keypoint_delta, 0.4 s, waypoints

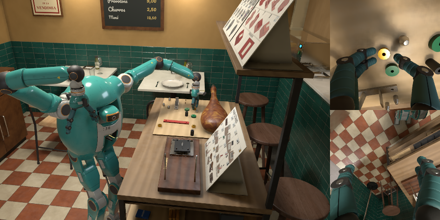R -365 573 1069, 0 100 0, 57 0 82, 126, tips 0 -75 146, 12 74 147, -12 74 147. L 237 847 1886, 0 100 -1, -37 -1 -93, 35, tips 0 27 145, 12 -26 147, -12 -25 146. Base. Camera 1767, 1 42 91, 100 -1 0

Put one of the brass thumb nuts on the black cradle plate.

R500500500 L499513500498499496502499504t500500500i500500499m500500500 B500500500
